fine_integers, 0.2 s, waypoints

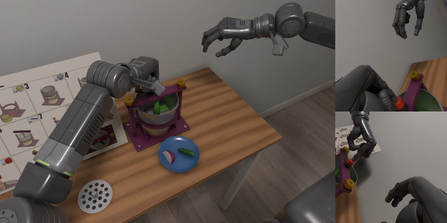R 547 -138 263, 44 25 -86, 47 76 46, 35, tips 15 22 125, 24 71 126, 6 71 125, -10 40 66, -22 39 59. L 535 76 214, 17 -34 -93, -60 71 -37, 0, tips 21 -44 80, 17 -50 125, 7 -44 75, -10 -40 66, -22 -39 60. Base. Camera 73 301 666, 57 -34 -75, -48 -87 2
54653,-13781,26264,8282,26034,5425,3455,1453,2183,12472,2405,7136,12590,618,7140,12532,-988,4019,6567,-2169,3939,5937,53485,7597,21361,-10214,28568,-5887,0,2123,-4399,8024,1677,-5021,12527,650,-4358,7484,-1014,-4000,6616,-2195,-3861,5993,0,0,0

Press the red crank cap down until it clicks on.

54795,-13780,26234,8298,26061,5416,3461,1465,2173,12473,2402,7142,12588,616,7147,12529,-989,4022,6581,-2153,3939,5940,53402,7645,18869,-10341,28828,-5363,0,2115,-4418,8068,1777,-4521,12327,652,-4357,7474,-1017,-4001,6607,-2242,-3851,6032,3,-4,-1
